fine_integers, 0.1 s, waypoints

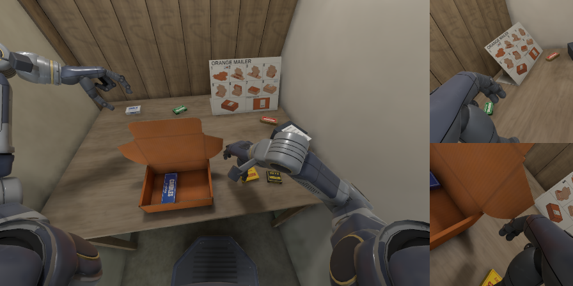R 371 -71 137, 0 1 -100, 87 50 1, 86, tips 15 -4 125, 24 97 126, 6 98 126, -10 40 66, -21 39 60. L 530 319 307, 3 -43 -90, -80 53 -28, 62, tips 15 -8 124, 24 -85 126, 6 -85 126, -10 -40 66, -21 -39 59. Base. Head 0 50. Camera 110 1 575, 64 0 -77, 0 -100 0
37150,-7105,13657,15772,27159,129,8632,1481,-406,12462,2356,9701,12556,626,9751,12566,-990,4020,6574,-2119,3857,5962,52982,31904,30706,13124,-25953,6022,6234,1482,-794,12438,2366,-8513,12568,631,-8541,12554,-962,-4029,6591,-2100,-3893,5939,0,0,0,11,8698

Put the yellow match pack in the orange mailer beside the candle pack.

39681,-13159,11448,18725,25244,-2,8609,1490,-453,12460,2352,9698,12548,622,9770,12565,-995,4008,6566,-2089,3863,5975,52979,31865,30728,13129,-25967,6013,6196,1494,-778,12437,2366,-8464,12569,625,-8501,12562,-968,-3956,6597,-2149,-3970,5887,-3,5,0,117,8641
